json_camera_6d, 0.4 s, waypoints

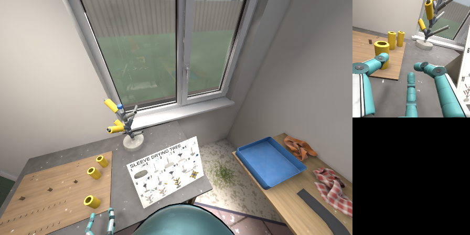R -342 479 589, -29 -52 80, 93 4 37, 47, tips 0 -64 152, 14 8 152, -14 8 153. Base. Head 8 43. Camera 850, 0 -73 -68
{"arm": {"position": [-0.342, 0.479, 0.589], "rotation": [0.226, -0.851, -0.473, 0.929, 0.043, 0.367], "gripper": 0.047, "thumb": [0.000, -0.064, 0.152], "index": [0.014, 0.008, 0.152], "middle": [-0.014, 0.008, 0.153]}, "base": [0.000, 0.000, 0.000], "head": [0.140, 0.752]}

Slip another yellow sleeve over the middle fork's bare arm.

{"arm": {"position": [-0.343, 0.478, 0.590], "rotation": [0.229, -0.851, -0.472, 0.929, 0.046, 0.367], "gripper": 0.048, "thumb": [0.000, -0.064, 0.152], "index": [0.014, 0.008, 0.153], "middle": [-0.014, 0.008, 0.153]}, "base": [0.054, 0.005, 0.173], "head": [0.142, 0.753]}
